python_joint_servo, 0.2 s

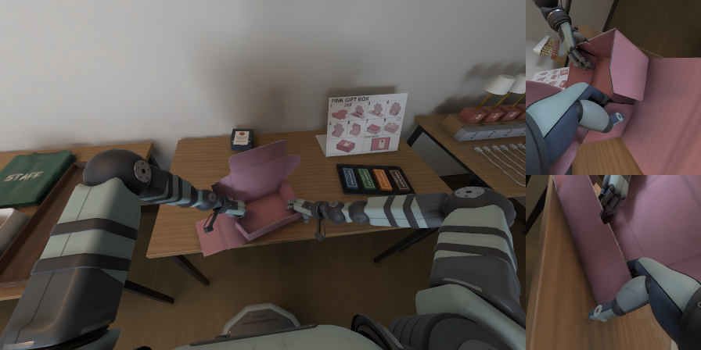R joints 91 54 42 106 -4 12 -101, 482 -191 831, 18 6 -98, 67 72 17, 75, tips 13 -4 104, 18 83 105, 3 83 105, -10 85 102. L joints 106 1 9 90 -25 -3 -88, 503 50 835, 23 6 -97, -3 100 5, 0, tips 13 -33 103, 16 -43 104, 3 -41 104, -10 -45 100. Torso joints 786. Base. Camera 130 -10 1516, 64 -7 -76, -11 -99 0
right.servo_j([1.586, 0.939, 0.733, 1.854, -0.077, 0.216, -1.769])
right.gripper.move(0.075)
right.move_thumb(0.013, -0.004, 0.104)
right.move_index(0.018, 0.083, 0.105)
right.move_middle(0.003, 0.083, 0.105)
right.move_ring(-0.010, 0.085, 0.102)
left.servo_j([1.855, 0.014, 0.156, 1.564, -0.433, -0.044, -1.543])
left.gripper.move(0.000)
left.move_thumb(0.013, -0.033, 0.103)
left.move_index(0.016, -0.043, 0.104)
left.move_middle(0.003, -0.041, 0.104)
left.move_ring(-0.010, -0.045, 0.100)
torso.move(0.786)
base.move(0.000, 0.000, 0.000)

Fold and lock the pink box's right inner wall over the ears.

right.servo_j([1.559, 0.899, 0.760, 1.922, -0.068, 0.465, -1.663])
right.move_thumb(0.013, -0.005, 0.104)
right.move_ring(-0.011, 0.082, 0.103)
left.servo_j([1.846, 0.014, 0.156, 1.554, -0.431, -0.047, -1.541])
left.move_thumb(0.017, -0.060, 0.088)
left.move_index(0.016, -0.027, 0.096)
left.move_middle(0.005, -0.031, 0.098)
left.move_ring(-0.010, -0.046, 0.101)
